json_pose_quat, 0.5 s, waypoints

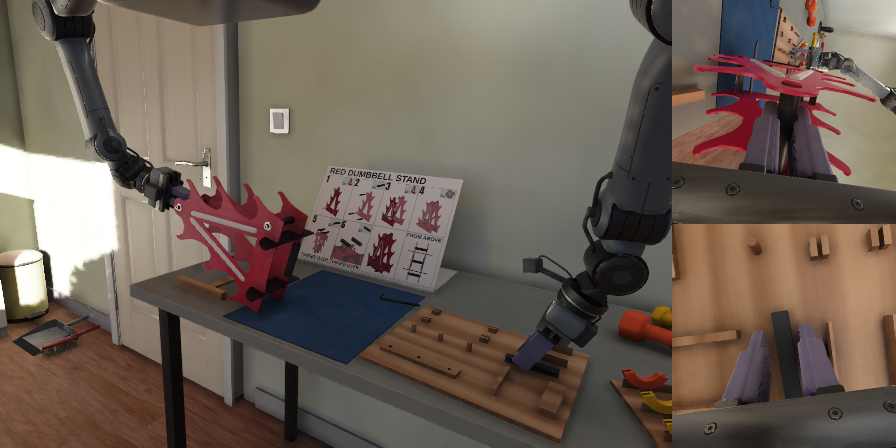R 316 -403 23, 1 47 -88, 100 -3 0, 28. L 242 336 193, 19 -94 -30, 0 -31 95, 14. Base. Camera -415 -477 400, 82 52 -24, 54 -84 4
{"right": {"position": [0.316, -0.403, 0.023], "rotation": [0.169, -0.698, -0.674, -0.172], "gripper": 0.028}, "left": {"position": [0.242, 0.336, 0.193], "rotation": [0.586, 0.805, 0.053, 0.077], "gripper": 0.014}, "base": [0.000, 0.000, 0.000]}

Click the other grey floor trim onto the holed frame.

{"right": {"position": [0.317, -0.404, 0.050], "rotation": [0.161, -0.727, -0.648, -0.162]}, "left": {"position": [0.242, 0.334, 0.194], "rotation": [0.587, 0.804, 0.054, 0.077], "gripper": 0.000}}
